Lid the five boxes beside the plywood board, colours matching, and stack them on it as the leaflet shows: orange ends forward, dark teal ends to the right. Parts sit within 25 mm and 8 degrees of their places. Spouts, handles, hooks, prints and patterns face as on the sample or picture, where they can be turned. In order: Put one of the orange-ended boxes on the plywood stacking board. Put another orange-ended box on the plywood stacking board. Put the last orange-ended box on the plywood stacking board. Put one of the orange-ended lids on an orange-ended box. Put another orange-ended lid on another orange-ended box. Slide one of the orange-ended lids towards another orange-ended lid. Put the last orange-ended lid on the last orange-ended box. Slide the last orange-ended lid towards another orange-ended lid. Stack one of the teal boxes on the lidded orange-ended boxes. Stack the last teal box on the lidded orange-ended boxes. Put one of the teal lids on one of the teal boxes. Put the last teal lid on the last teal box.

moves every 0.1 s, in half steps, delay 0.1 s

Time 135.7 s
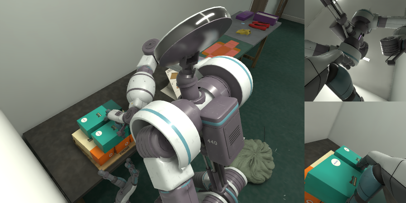C545 R447733431481596519429473566119t523483651i530633652m505634653e502661511 L462703351448419527415553497119t521514652i530370654m506370654e545724263

R476500525t499500499e510482511
R477500523t500499500i500504498e511484512
R482500517
R490498508t500502501
R501500498t499504501
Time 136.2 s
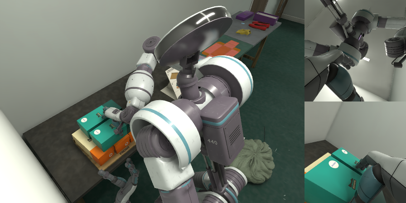C545 R442733435481596520430473566119t522480650i530629654m505633653e504658513 L463703351448419527415553497119t521514652i530370654m506370654e545724263

R508500491
R507500493t499503500
Rt500500499
Rt500499500
hold
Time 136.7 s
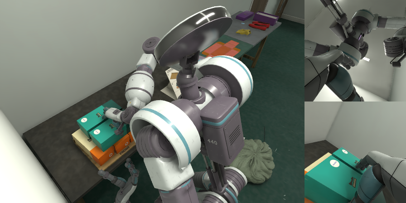C545 R444733434481596520430473565119t521484650i530629654m505633653e504659512 L463703351448419527415553497119t521514652i530370654m506370654e545724263

hold
hold
hold
R500502500
hold
hold
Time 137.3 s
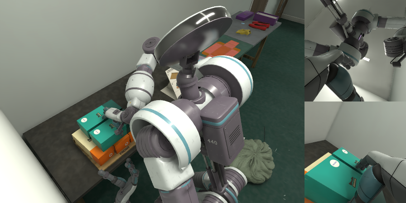C545 R444733434481596520430473566119t521483650i530629654m505633653e504659512 L463703351448419527415553497119t521514652i530370654m506370654e545724263

hold
R500474500
R501446506e506468509
R501428532499500502500e531444530
R503432564498500503500e563436551
R506448600498500503500e599444567
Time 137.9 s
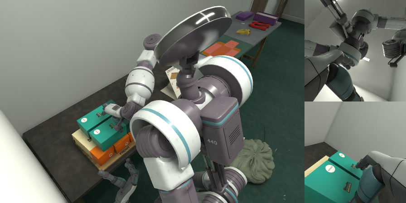C545 R443722438480596520430472566119t521483650i530629654m505633653e510649518 L462703351448419527415553497119t521514652i530370654m506370654e545724263

R508468620498498503500e625452575
R507480631498498506500e639460569
R507484631498500506500e641466562
R506484630498500506500e640474549
R504482629498500506500e637476539
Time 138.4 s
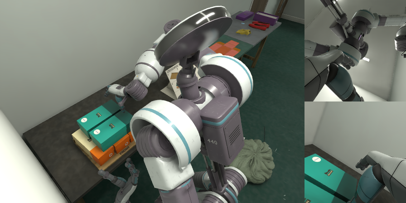C545 R445715470477596518430471566119t521483650i530629654m505633653e544639535 L463703351449419527415553497119t521514652i530370654m506370654e545724263

R506484626e626482527
R508486615499500504500e612488518
R505488591499500504500e586492511
R502492566498500503500e561496506
R500494536e534500503
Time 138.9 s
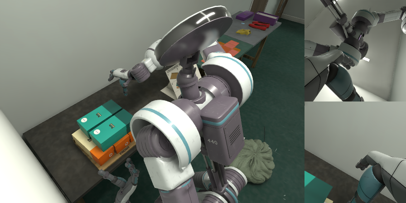C545 R446711498473595517431469565119t521483650i530629654m505633653e570636539 L463703351449419527415553497119t521514652i530370654m506370654e545724263

Re512500500
R500500500502500501500
hold
hold
hold
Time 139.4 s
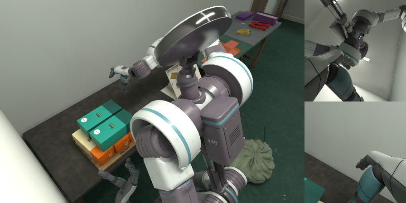C545 R446711501473595517431468565119t521483650i530629654m505633653e571636539 L462703351448419527415553497119t521514652i530370654m506370654e545724263

hold
hold
hold
hold
hold
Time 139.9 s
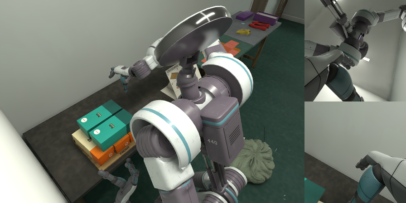C545 R446710501473595517431468565119t521483650i530629654m505633653e571636539 L462703351448419527415553497119t521514652i530370654m506370654e545724263

hold
hold
hold
hold
hold
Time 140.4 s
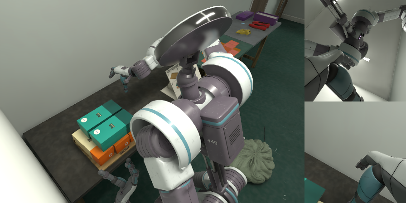C545 R446710501473595517431468565119t521483650i530629654m505633653e571636539 L463703351448419527415553497119t521514652i530370654m506370654e545724263

done
